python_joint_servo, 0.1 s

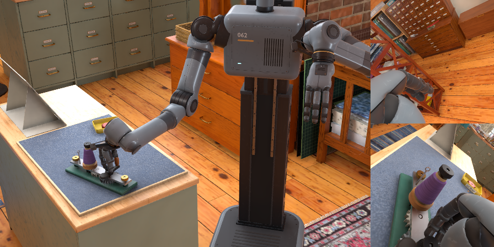R joints 23 10 21 70 -30 -111 115, 476 -503 84, 1 1 -100, -75 -66 -1, 19, tips 16 29 123, 25 65 124, 6 64 124, -13 41 57. L joints 41 64 -18 130 57 -98 54, 557 215 430, 0 1 -100, -100 1 0, 96, tips 17 13 122, 29 -106 123, 6 -107 125, -18 -107 121. Torso joints 723. Base. Camera 1977 252 1094, -85 -26 -45, -27 96 -3
right.servo_j([0.397, 0.182, 0.363, 1.217, -0.517, -1.942, 2.005])
right.gripper.move(0.019)
right.move_thumb(0.016, 0.029, 0.123)
right.move_index(0.025, 0.065, 0.124)
right.move_middle(0.006, 0.064, 0.124)
right.move_ring(-0.013, 0.041, 0.057)
left.servo_j([0.715, 1.122, -0.322, 2.274, 1.002, -1.704, 0.942])
left.gripper.move(0.096)
left.move_thumb(0.017, 0.013, 0.122)
left.move_index(0.029, -0.106, 0.123)
left.move_middle(0.006, -0.107, 0.125)
left.move_ring(-0.018, -0.107, 0.121)
torso.move(0.723)
base.move(0.000, 0.000, 0.000)

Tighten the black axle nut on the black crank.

right.servo_j([0.418, 0.185, 0.375, 1.186, -0.519, -1.959, 2.040])
right.gripper.move(0.004)
right.move_thumb(0.018, 0.034, 0.122)
right.move_index(0.025, 0.061, 0.124)
right.move_middle(0.006, 0.062, 0.123)
left.servo_j([0.715, 1.122, -0.322, 2.275, 1.004, -1.705, 0.943])
